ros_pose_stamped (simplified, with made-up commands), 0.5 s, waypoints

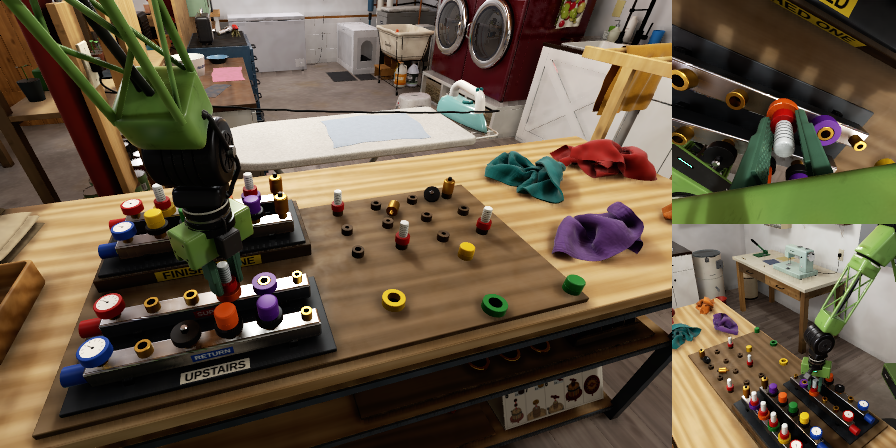R 605 175 937, 0 -1 -100, 95 -31 0, 29. Base. Camera 272 -137 1367, 76 27 -59, 33 -94 0
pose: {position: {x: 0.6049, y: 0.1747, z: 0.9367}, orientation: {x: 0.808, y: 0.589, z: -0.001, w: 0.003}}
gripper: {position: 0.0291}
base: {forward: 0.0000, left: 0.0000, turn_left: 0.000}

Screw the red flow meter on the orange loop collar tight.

pose: {position: {x: 0.6049, y: 0.1757, z: 0.9377}, orientation: {x: 0.962, y: 0.272, z: -0.002, w: 0.003}}
gripper: {position: 0.0392}
base: {forward: 0.0000, left: 0.0001, turn_left: 0.000}
